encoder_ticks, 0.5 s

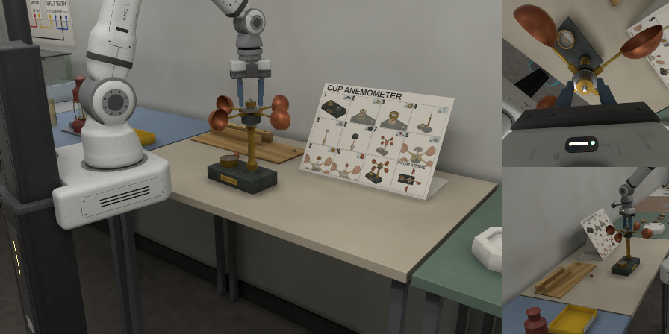R joints 6 12 122 0 46 114, 470 -44 259, 0 0 -100, 87 -50 0, 44. Torso joints 606. Base. Camera -444 -1187 594, 58 74 -34, 78 -63 -2
2117,2182,3435,2045,2575,3343,44,606,0,0,2048

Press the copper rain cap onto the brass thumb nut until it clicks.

2045,2161,3406,1964,2628,3238,40,606,0,0,2048
